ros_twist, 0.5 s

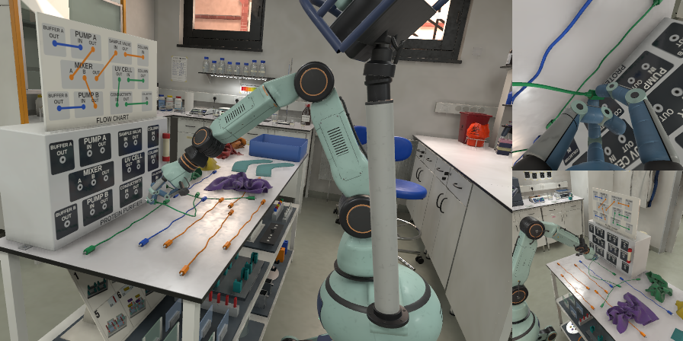R 572 85 81, 61 21 -76, 72 24 65, 18, tips 0 28 102, 11 -1 142, -11 -1 142. Base. Camera 10 928 455, 27 -93 -25, -95 -29 8

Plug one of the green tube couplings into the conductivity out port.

twist: {linear: {x: 0.122, y: -0.152, z: -0.028}, angular: {x: 0.01, y: 0.01, z: -0.54}}
gripper: {position: 0.015}
thumb: {thumb_x: 0.000, thumb_y: 0.000, thumb_z: 0.000}
index: {index_x: 0.000, index_y: 0.000, index_z: 0.000}
middle: {middle_x: 0.000, middle_y: 0.000, middle_z: 0.000}
cmd_vel: {linear: {x: 0.000, y: 0.000}, angular: {z: 0.000}}
